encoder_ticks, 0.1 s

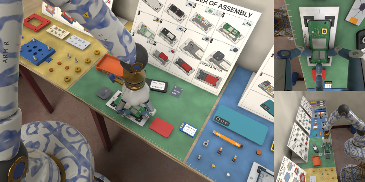R joints -27 35 -34 126 39 29 -13, 422 -19 16, 0 -2 -100, 91 -41 1, 43, tips 0 -30 132, 26 15 133, -25 14 133. Torso joints 538. Base. Camera 141 -272 647, 44 39 -81, 65 -76 -1
1738,2446,1660,3486,2486,2379,1904,43,0,-30,132,26,15,133,-25,14,133,538,0,0,2048

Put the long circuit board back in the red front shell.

1744,2451,1667,3486,2491,2374,1899,28,0,-27,131,21,13,131,-21,12,131,538,0,0,2048
